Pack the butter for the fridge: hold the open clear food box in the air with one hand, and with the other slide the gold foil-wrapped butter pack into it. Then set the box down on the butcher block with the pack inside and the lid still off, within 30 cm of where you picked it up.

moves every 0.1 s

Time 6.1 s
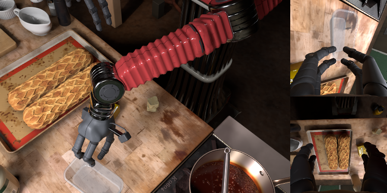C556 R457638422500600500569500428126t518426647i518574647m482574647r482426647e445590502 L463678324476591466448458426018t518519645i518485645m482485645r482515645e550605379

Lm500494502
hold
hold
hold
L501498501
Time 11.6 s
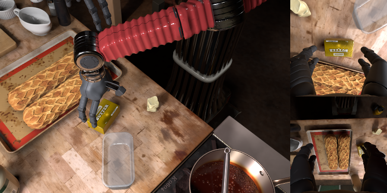C556 R457638422500600500569500428126t518426647i518574647m482574647r482426647e445589502 L466681366501600500452500412114t518565646i518436647m482435647r482565646e543603386

L501505500
L501513500
L501521500
L500522500501500501500
L500519501
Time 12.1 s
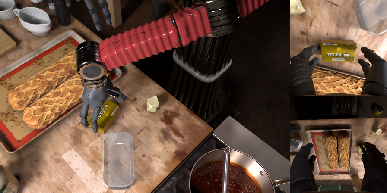C556 R457638422500600500569500428126t518426647i518574647m482574647r482426647e445589502 L466690366500600501452501412114t518565646i518436647m482435647r482565646e542608386

L500513501
L501507501
hold
hold
hold
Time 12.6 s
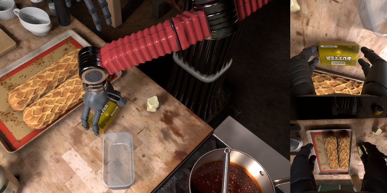C556 R457638422500600500569500428126t518426647i518574647m482574647r482426647e445589502 L466693366500600501452500412114t518565646i518436647m482435647r482565646e542611387

Lt500495500m500501499r500498500
Lt500491500i500504499m500504499r500494500
Lt500489500i500507499m500507499r500491500
Lt500490500i500510499m500509500r500489500
Lt500495500i500510500m500510500r500489500
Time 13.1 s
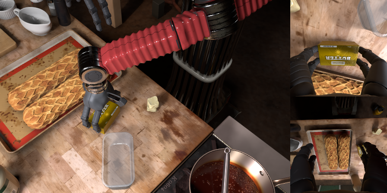C556 R457638422500600500569500428126t518426647i518574647m482574647r482426647e445589502 L466693366500600501452500412097t518555646i518442646m482442646r482556646e542611387

Lt500506500i500501500m500502500r500499500
Lt500500501i500509501m500510501r500492501
Lt500493502i500518502m500518502r500483501
L500498500t500486502i500524501m500525501r500475501
Lt500488501r500475500
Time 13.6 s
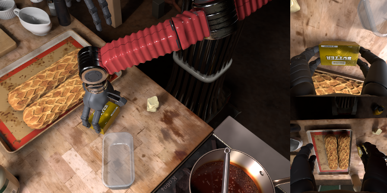C556 R457638422500600500569500428126t518426647i518574647m482574647r482426647e445589502 L466693366500600501452500412095t518556647i518445647m482445647r482556646e542611387

Lm500522500r500474500
hold
Lr500475500
R501499500500501500500t500502500i500499500m500499500r500501500 L501497501
R502502496499504497500t500505500i500495500m500495500r500505500 L502487500500499500500
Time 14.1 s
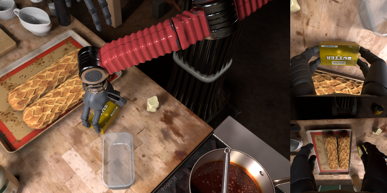C556 R457638421500600500568500427126t518427647i518573647m482573647r482427647e445589502 L466693366500600501452500412095t518556647i518446647m482446647r482556646e542611387

R504506490497509494500 L503475499500497500500
R506511482496515490500t500504500i500496500m500496500r500504500 L508459496500495500500
R508516477495520487500t500503500i500496500m500496500r500504500e501510494 L515451494500493500500e517461484
R508518474494523485500t500503500e500519491 L525449487500489500500
R508518473494524485500t500501501i500496501m500496501r500504501 L535454483500486500500
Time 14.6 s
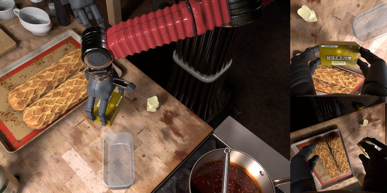C556 R460645410520598489541482410115t518434647i518565647m482565647r482435647e445595498 L473673362500600500464500407095t518556647i518446647m482446647r482556646e549596380

R509518473494524485500t500513503i500480503m500480503r500520503 L541462479500485500500
R509520472493524485500t500501499i500500499m500500499r500500499 L546468476500484499500
R509519472493524484500t500506500i500491501m500491501r500509501 L548471475500483499500
R509519473493524484500t500494498i500510498m500510498r500490498 L548470475500483500500
R510518473493524485500 L545472477500485500500e544486483
